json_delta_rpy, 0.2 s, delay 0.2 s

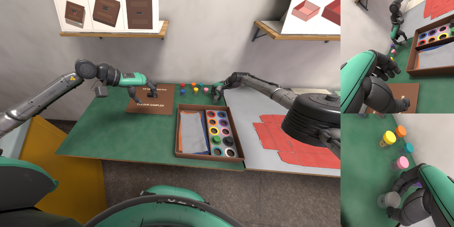R 706 -206 46, 3 -16 -99, 84 54 -6, 25, tips 15 24 125, 24 65 125, 6 63 125, -9 40 60, -21 39 54. L 455 163 227, 13 -20 -97, -54 81 -24, 50, tips 15 -14 124, 21 -79 126, 4 -79 125, -13 -79 122, -28 -82 109. Base. Head 8 46. Camera 120 11 561, 62 10 -78, 14 -99 -1

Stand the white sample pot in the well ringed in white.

{"right": {"position": {"x": -0.5, "y": -0.3, "z": 20.2}, "grip": 0.10, "thumb": {"thumb_x": 0.6, "thumb_y": 1.1, "thumb_z": -0.7}, "ring": {"ring_x": -0.9, "ring_y": 0.8, "ring_z": -1.4}, "little": {"little_x": -0.4, "little_y": 1.1, "little_z": -0.8}}}
